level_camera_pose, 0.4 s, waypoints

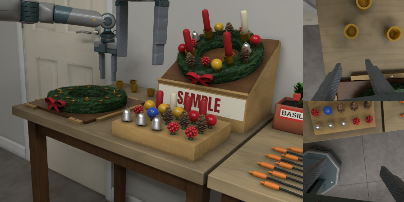R -26 90 717, 0 100 0, 61 0 -79, 128. L -193 292 1457, 1 100 2, 86 0 -52, 56. Base. Camera 358, 1 26 96, 100 -4 0
R494522429500600500561500421128 L452573614501600502586500448056 B500500500

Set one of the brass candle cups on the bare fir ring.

L463573630513596525588500452055
